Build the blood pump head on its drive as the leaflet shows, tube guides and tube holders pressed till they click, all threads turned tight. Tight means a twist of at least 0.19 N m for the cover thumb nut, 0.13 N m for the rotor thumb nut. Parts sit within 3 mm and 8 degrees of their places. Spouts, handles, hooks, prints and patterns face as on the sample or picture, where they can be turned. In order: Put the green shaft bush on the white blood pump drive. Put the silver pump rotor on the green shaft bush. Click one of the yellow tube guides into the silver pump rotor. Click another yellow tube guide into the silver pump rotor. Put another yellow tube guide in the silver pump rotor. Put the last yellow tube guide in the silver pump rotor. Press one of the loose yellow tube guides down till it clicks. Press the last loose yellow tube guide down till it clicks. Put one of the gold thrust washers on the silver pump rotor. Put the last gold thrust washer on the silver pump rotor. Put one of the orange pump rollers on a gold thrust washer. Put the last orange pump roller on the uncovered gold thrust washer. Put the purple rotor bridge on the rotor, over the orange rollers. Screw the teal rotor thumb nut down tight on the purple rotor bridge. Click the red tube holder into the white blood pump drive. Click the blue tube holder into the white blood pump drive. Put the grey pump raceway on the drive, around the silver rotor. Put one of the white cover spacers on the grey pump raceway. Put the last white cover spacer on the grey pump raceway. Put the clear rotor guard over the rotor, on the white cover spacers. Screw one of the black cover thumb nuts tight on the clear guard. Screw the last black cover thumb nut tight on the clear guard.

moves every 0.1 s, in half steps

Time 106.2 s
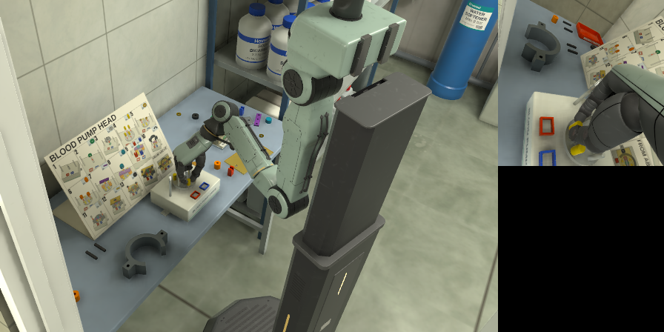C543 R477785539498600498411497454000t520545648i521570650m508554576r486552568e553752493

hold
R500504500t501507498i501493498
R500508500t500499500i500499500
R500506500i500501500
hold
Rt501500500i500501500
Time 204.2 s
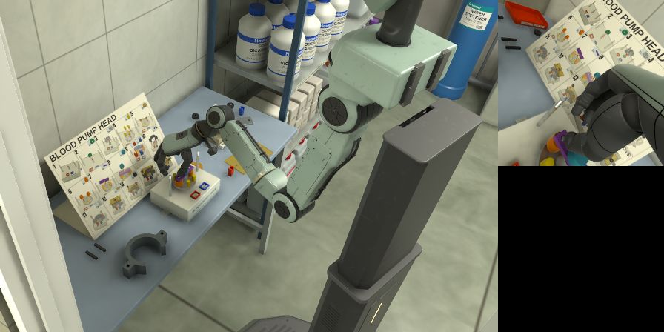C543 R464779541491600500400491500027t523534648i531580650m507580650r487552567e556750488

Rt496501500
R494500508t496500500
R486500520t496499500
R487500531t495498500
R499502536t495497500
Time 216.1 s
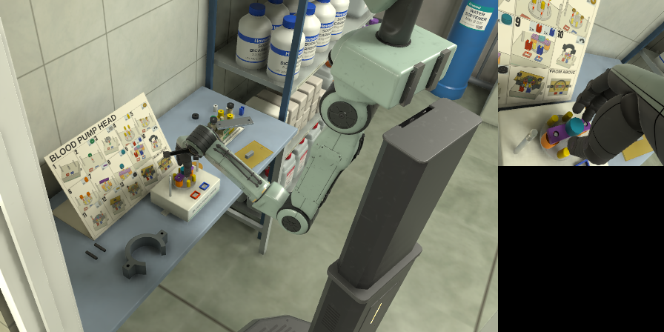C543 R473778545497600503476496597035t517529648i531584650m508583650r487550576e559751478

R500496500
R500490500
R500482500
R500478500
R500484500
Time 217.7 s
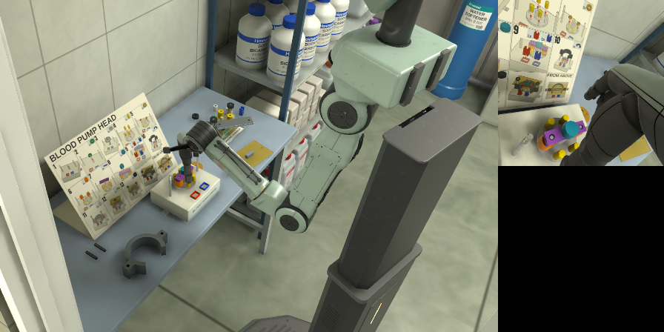C543 R473774545497600503476496597082t519488648i520625648m508552592r487549580e557751479

Rm500501496
R502490501500498500500t500508501i500497501
R506472505500496500500t500512502i500493502m500500499
R521458515500488500500t500513501i500491502
R544452531498478499500t500511500i500490501
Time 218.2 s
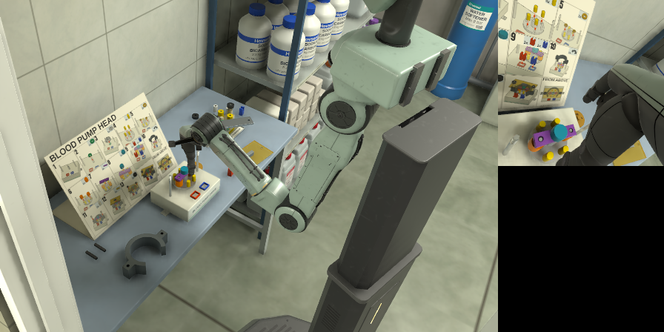C543 R475769547497600503471496596068t520498649i520618650m508553590r487549580e557751480

R559460544498472499500t500510500i500490500
R569476552498470499500t500510500i500490500
R570492553498468499500t500510500i500491500
R569506555501468498500t500511500i500490500
R569518552501470498500t500510500i500491500
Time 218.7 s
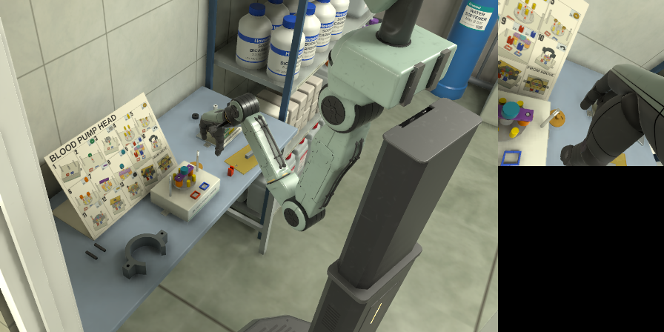C543 R496764562497600501442498581041t520516649i520600650m508553589r487549580e563752481

R567534551500470497500t500509500i500491500
R564550548500468497500t500508500i500490500
R555564543501466498500t500509500i500490500
R546574536501466498500t500509500i500489500
R534584525500468497500t500508500i500493500
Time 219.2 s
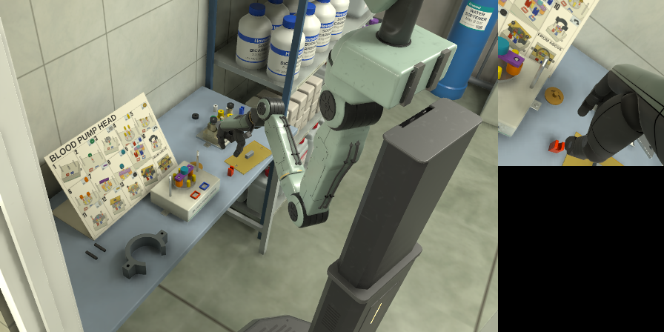C543 R511781574499600500419499559020t520530649i520585651m508552589r487549580e567752483

R523584516501472498500t500503500i500493500
R512570507501484498500i500496499
R504552501501494498500t500507498i501490498m500500499r500500498
R500528500t500501500i500498500m500500501r500499500
Rt500504499i500496499m500500499r500500499
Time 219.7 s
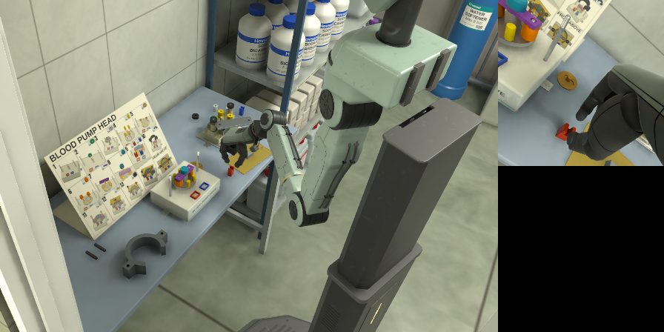C543 R513795576500600500413500549010t520535648i521576650m508552589r487548579e567752484

Rt500498501i500502501m500500501r500500501
Ri500502500
hold
R498510499500494500500
R498520499500488500500
R500524500500490500500
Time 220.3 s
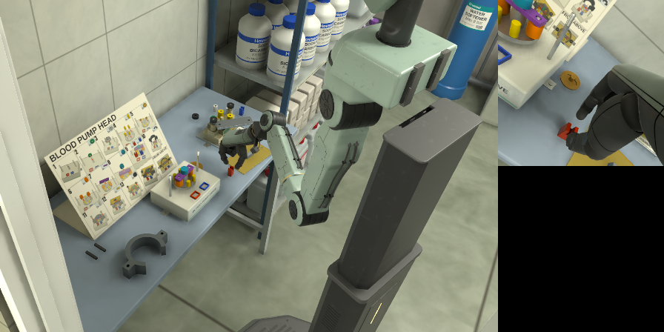C543 R513798575500600500411500545013t520533649i521579650m508552590r487548580e567751485

R500526500
R500522500
R498516499
R500508500
R500502500
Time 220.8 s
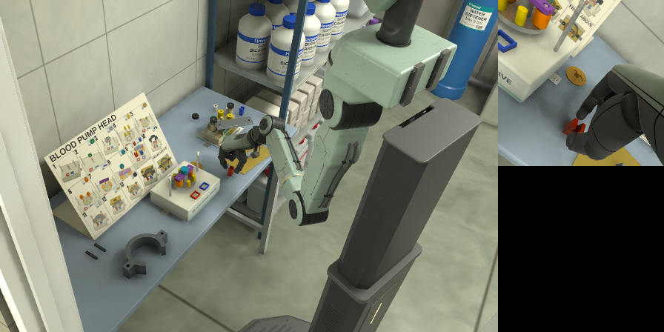C543 R513803576500600500410500544013t520533649i521579650m508552590r487548580e567751485

R500500500
hold
Rt500503499
Rt500507500i500496501
Rt500506500
Rt500504500i500495500
Rt500505500i501494500
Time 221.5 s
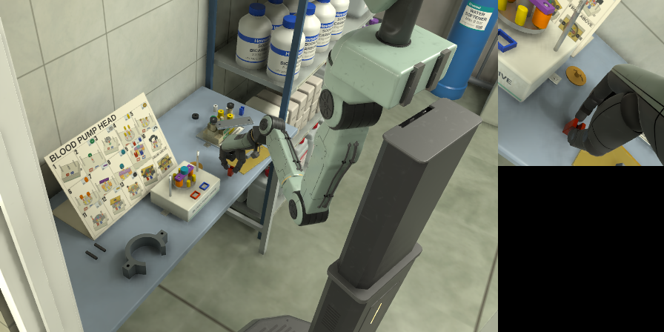C543 R513803576500600500410500544005t520540649i521575651m508552590r487548580e567751485

Ri501493500
Rt500502500i501496500
Rt500504498i501494498m500500499r500500499
Rt501510496i502490496m500500496r500500496
Rt502515495i502487495
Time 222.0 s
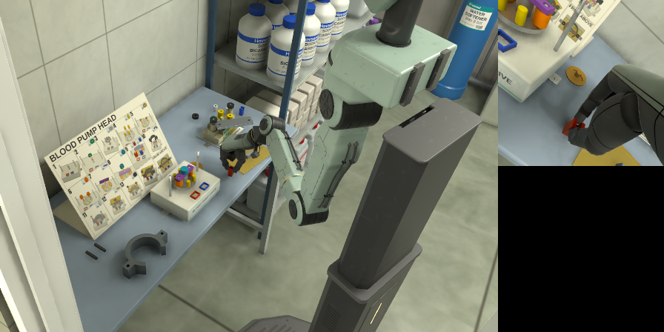C543 R513803576500600500410500544001t520541649i522570650m508552588r487549578e567751485

R500496500m500500496r500500496
R500480500i502487496m500500496r500500497
R497458497i502486495m500500496r500500497
R490436487500502500500t502515495m500500496r500500497
R483424473502504501500m500500496r500501497
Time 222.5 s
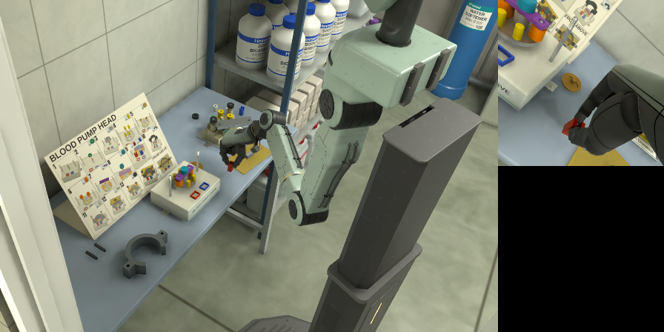C543 R512794574500600500410500544000t520542648i522570650m508553582r487549573e567751484

R473426457502504501500m500500496r500501497
R462432442500504503500m500500497r500501497
R454444433500504503500m500501497r500501497
R451458428499504502500
R449468424499504502500
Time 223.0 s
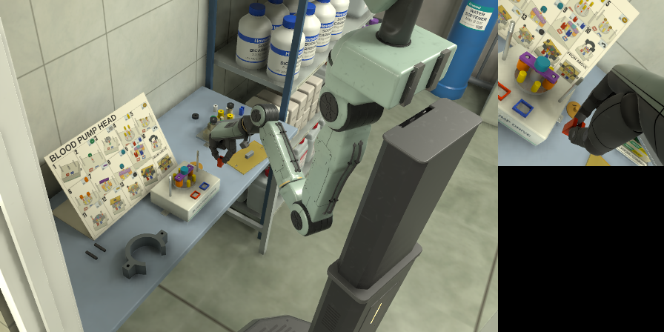C543 R501777558498600502412497548000t520543648i522570650m508554577r487550568e569752476

R447476420500504503500i502485495m500500499r500501499
R446488418500504503500
R446502421500504503500
R452522429499504504500
R461536441499504504500
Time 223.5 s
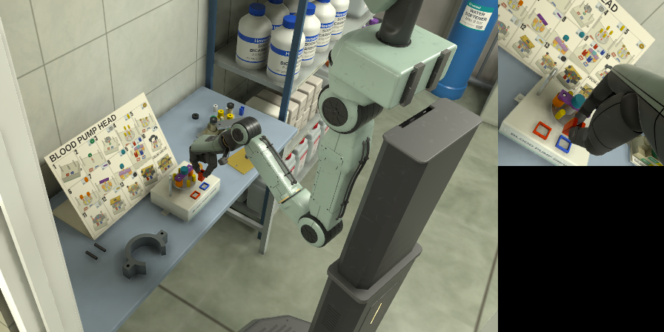C543 R487776536496600503415495552000t520543648i521570650m508554576r487551567e575752468

R478544464
R492542485
R497526497
hold
hold
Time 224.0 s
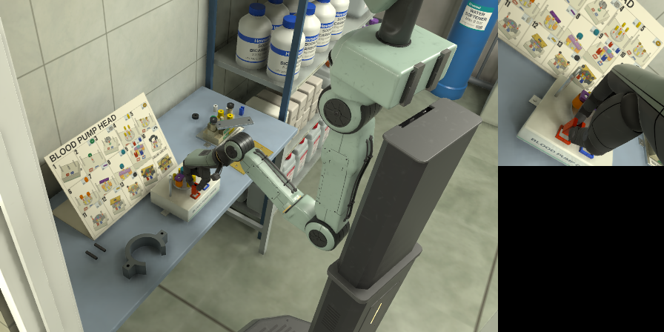C543 R483784531495600503415495553000t520543648i521570650m508554576r487551567e578752466

hold
R497504500499502489500t502518494i503481493r500500501
R496508502498506477500t504529488i506470487m500500501
R492508504496504473500t505536484i507464482
R489508504496500476500t505537483
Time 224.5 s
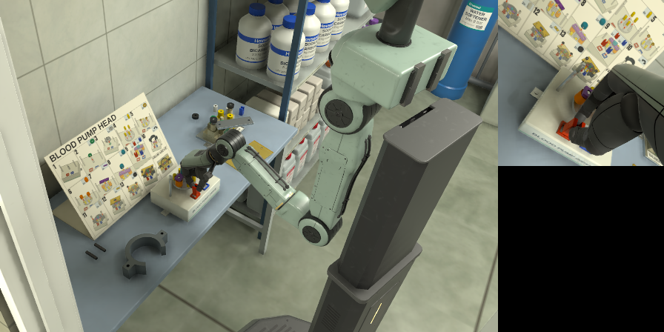C543 R483785532509600501417507555000t520543648i522569650m508554576r487551568e572752471

R492506501499500486500t506536483m500500499r500500499
R498504499t505530487i505470486m500501499r500501499
R500500497t504523491i504477490m500501497r500501498
R497500497499500502500t503516495i502483494m500501498
R496500499499498504500m500500499
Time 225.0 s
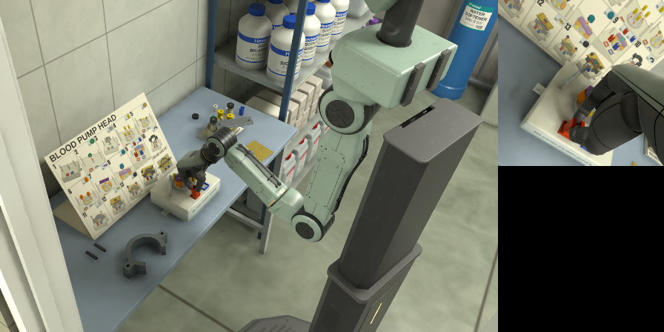C543 R482786531515599500417512555000t519544648i523570650m508555574r487552566e569752473

R497500500499496510500t504516495m500500501
R504500501502490517500
R510502501503486518500
R507502498503500513500t503519494i503481493r500500501
R501502498503516505500t503523492i504477491
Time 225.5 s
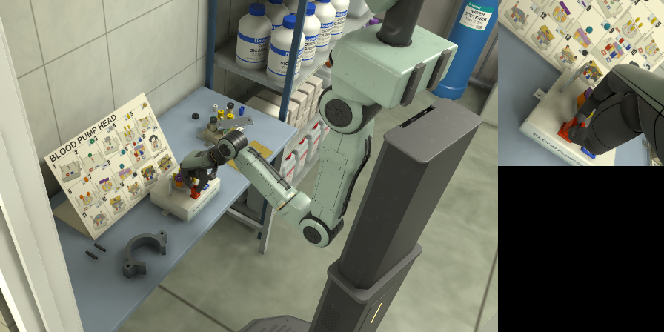C543 R483786531503600502414501551000t521543648i521570650m508555575r487552566e575752469

R498502499503522503500t503521492i504478491
R500502500503518503500t503518494i503481493
R506502499502502507500t504522492i504477491
R508504499501488511500t505526490i505474489
R506506499501488508500t505529488i505470486m500499501
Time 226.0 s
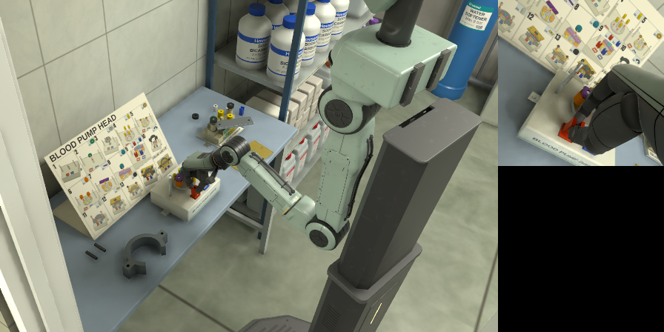C543 R483786531497600504418495557000t520543648i521570650m508555575r487552567e579752466

R504510501t505533485i507467484
R503514500499500502500t505536483i507464482
R501520498
R503526500i507464481
R504528498
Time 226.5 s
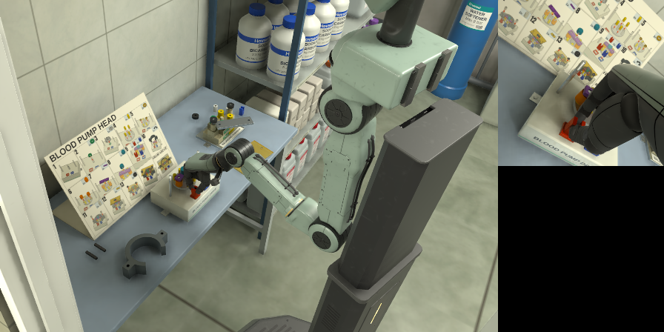C543 R484788531494600504417493555000t520545648i522570650m508554576r487552567e580751465

R504526498
R503526500
hold
hold
R500508497t503527489i505472488
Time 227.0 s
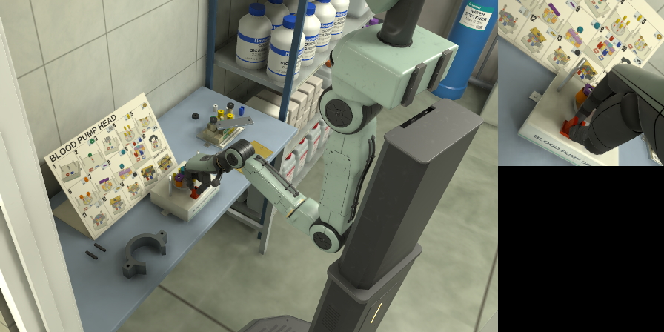C543 R484788531494600504417493555000t520545648i522570650m508554576r487552567e581752464

R498498499t501509497i501490497
R500496500t501500500i501500500
R500496500t501500500
Rt501500500i501500500
R500492500t500500499i500500499
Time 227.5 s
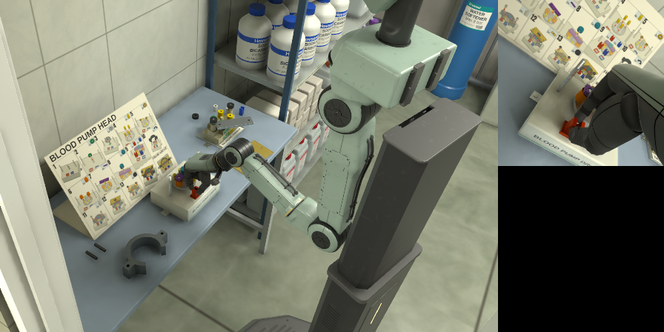C543 R484788531495600503417494555002t520542648i522573651m508554576r487552567e580752465

R500474500t501498499i500501499
R500456503t500493500i499505499m500499503r500498504
R506442515500504500500m500500505r500498506
R513434529500510500500i499503500m500497507r500499506
R520438548500518497500m500499508r500499507
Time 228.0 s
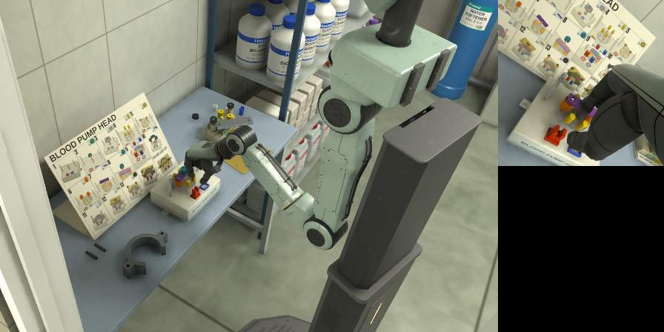C543 R485775535495600504419494558011t520536648i521578650m508552581r487550573e577752467

R526446566500524497500m500501505r500499506
R533456579498526499500m500502504r500498505
R536466588498528499500m500500503
R538474594500530497500m500500503
R540482596500530497500
